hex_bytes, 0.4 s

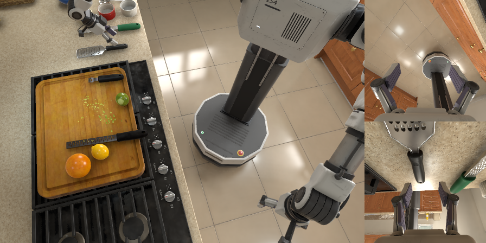R -297 936 905, 53 84 11, -21 0 98, 56. L 314 760 73, 0 100 0, -87 0 50, 96. Camera 990, 4 90 44, 100 -4 0

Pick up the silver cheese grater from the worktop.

9EF7638307FAA897EB6AC800800800800800800000
